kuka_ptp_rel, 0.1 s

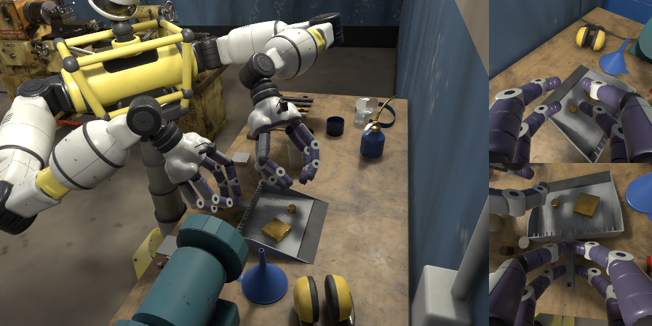R joints 76 21 -60 102 -107 87 -53, 732 38 70, 27 45 -85, 63 -75 -20, 0, tips 29 -15 231, 29 10 230, -29 21 234, -29 -22 234. L joints 105 44 -95 114 -121 69 -22, 837 206 131, 72 -13 -68, -17 -98 0, 39, tips 29 32 234, 29 -32 234, -29 -33 235, -29 33 235. Torso joints 533. Camera 1481 -265 758, -73 36 -58, 50 86 -9

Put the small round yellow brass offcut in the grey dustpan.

L: PTP_REL {A1 1.07, A2 1.40, A3 0.80, A4 0.96, A5 1.63, A6 0.78, A7 -1.01}
L: GRIP(39.2)
